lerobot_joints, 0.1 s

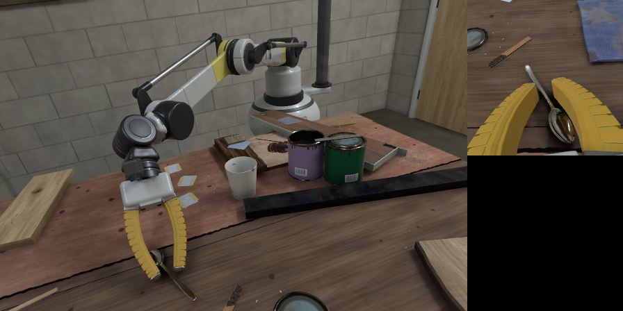R joints 33 82 102 43 60 112, 897 -385 16, 74 22 -64, 36 -93 9, 21. Torso joints 7. Camera 1203 -249 380, -88 -1 -47, 6 99 -12
{"j1.pos": 33.2, "j2.pos": 82.2, "j3.pos": 102.2, "j4.pos": 42.6, "j5.pos": 60.4, "j6.pos": 111.8, "grip.pos": 19, "t1.pos": 7.3}

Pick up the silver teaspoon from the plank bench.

{"j1.pos": 33.3, "j2.pos": 82.2, "j3.pos": 102.6, "j4.pos": 42.6, "j5.pos": 60.4, "j6.pos": 111.8, "grip.pos": 19, "t1.pos": 7.3}
